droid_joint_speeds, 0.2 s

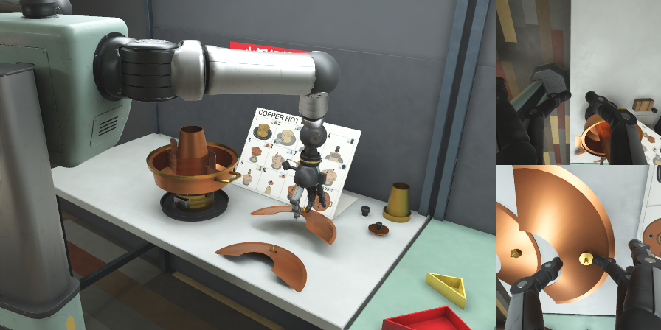R joints 86 53 -119 76 -62 9 132, 516 -438 80, -9 4 -100, 95 -30 -10, 44, tips 0 -33 145, 23 82 143, 0 29 147, -23 85 143. L joints 134 55 -135 119 -73 17 -51, 462 327 324, 1 0 -100, 96 -29 1, 21, tips 0 20 145, 23 -102 129, 0 -19 146, -23 -103 129. Torso joints 850. Base. Camera -651 -721 748, 85 34 -40, 37 -93 1

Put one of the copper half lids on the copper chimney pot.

[0.60, 0.16, -0.13, 0.61, -0.33, 0.02, -0.18, 0.77, 0.000, 0.000, 0.000, 0.000, -0.009, 0.006, 0.000, 0.000, 0.000, 0.000, 0.000, 0.000, 0.01, -0.01, 0.00, -0.01, -0.01, 0.01, 0.00, 0.83, 0.000, 0.000, 0.000, 0.000, 0.000, 0.000, 0.000, 0.000, 0.000, 0.000, 0.000, 0.000, -0.006, 0.000, 0.000, 0.00]
